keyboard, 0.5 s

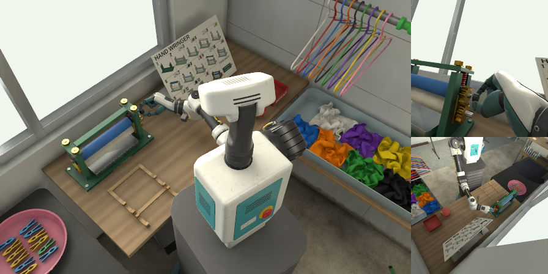R -264 1142 1054, -86 49 -14, -50 -77 40, 8, tips 16 31 124, 15 63 125, 7 45 62, -10 43 56, -22 42 51. Base. Camera 1255, 0 78 62, 100 0 0

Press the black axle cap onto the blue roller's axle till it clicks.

> a7 f1 s10 x8
